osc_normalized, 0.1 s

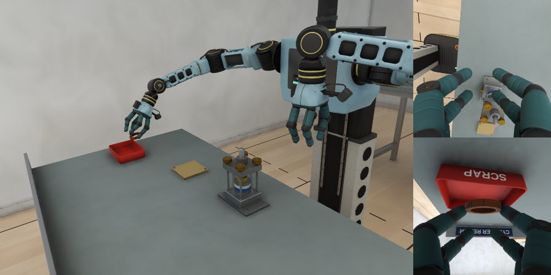R 585 -511 94, 66 11 -75, -17 99 0, 44, tips 19 -29 131, 19 32 131, -19 20 129, -19 -20 129. L 391 226 241, 0 0 -100, 99 16 0, 27, tips 19 22 131, 19 -21 131, -19 -22 131, -19 23 131. Base. Camera 964 683 530, -49 -79 -37, -83 55 -6

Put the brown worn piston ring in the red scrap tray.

[0.059, 0.005, -0.018, 0.000, 0.000, 0.000, 0.49, 0.000, 0.000, 0.000, 0.006, -0.005, 0.001, 0.000, 0.000, 0.000, 0.000, 0.000, 0.000, 0.000, 0.000, 0.000, 0.000, 0.000, 0.000, 0.51, 0.000, 0.000, 0.000, 0.000, 0.000, 0.000, 0.000, 0.000, 0.000, 0.000, 0.000, 0.000, 0.000, 0.000, 0.000]
